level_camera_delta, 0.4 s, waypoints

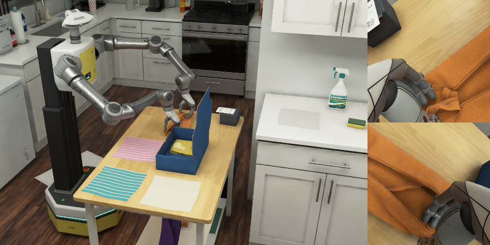R -93 1217 2309, -42 91 9, 89 43 -19, 25, tips 15 30 134, 25 72 136, 7 71 136, -11 72 131. L -3 1208 2515, -42 91 8, -89 -42 19, 26, tips 15 -30 134, 25 -73 136, 7 -71 135, -11 -72 131. Base. Camera 1245, 0 45 89, 100 0 0

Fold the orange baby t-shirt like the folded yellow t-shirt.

R502501500500500500501t499499500i499500500m500500499r500500500 L502500500500500499501t500501500i499501500m500499500r500500500 B500500500
